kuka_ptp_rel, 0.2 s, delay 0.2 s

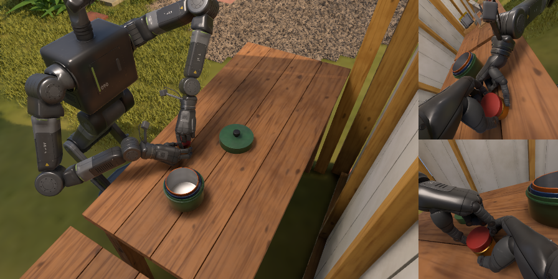R joints 14 32 -43 121 -154 41 -105, 385 14 874, 0 83 -56, 100 0 0, 49, tips 15 13 124, 24 78 126, 6 77 125, -10 43 56, -22 42 51. L joints 120 20 -143 117 51 -9 59, 384 24 906, 0 0 -100, -39 92 0, 34, tips 14 -13 124, 14 -79 125, 6 -46 62, -10 -43 56, -22 -42 51. Torso joints 307. Base. Camera 932 -595 1792, -38 56 -73, 84 54 -3

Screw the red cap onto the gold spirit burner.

R: PTP_REL {A1 0.01, A2 -0.02, A3 -0.02, A4 -0.08, A5 0.02, A6 -0.05, A7 -0.03}
R: GRIP(34.6)
L: PTP_REL {A1 -2.77, A2 1.10, A3 3.41, A4 -1.14, A5 22.48, A6 -1.76, A7 -26.08}
L: GRIP(20.2)
